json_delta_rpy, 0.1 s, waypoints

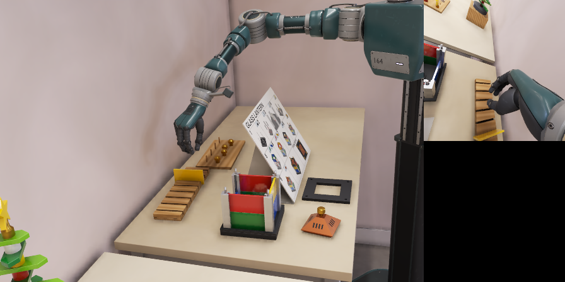R 645 -273 190, 2 1 -100, 97 26 2, 14, tips 15 32 124, 23 61 126, 6 61 125, -10 40 66, -21 39 60. Base. Camera 1222 892 714, -45 -81 -36, -85 51 -9

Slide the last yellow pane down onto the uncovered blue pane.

{"arm": {"position": {"x": -18.9, "y": -70.3, "z": -10.0}, "rotation": {"roll": -0.7, "pitch": 0.3, "yaw": 18.4}, "thumb": {"thumb_x": 0.1, "thumb_y": -0.3, "thumb_z": 0.1}, "index": {"index_x": -0.2, "index_y": 0.8, "index_z": -0.7}, "middle": {"middle_x": 0.0, "middle_y": 0.2, "middle_z": 0.1}, "ring": {"ring_x": -0.5, "ring_y": 0.9, "ring_z": -1.5}, "little": {"little_x": 0.0, "little_y": 0.0, "little_z": -0.4}}, "base": {"forward": 0.7, "left": 0.5, "turn_left": 0.0}}
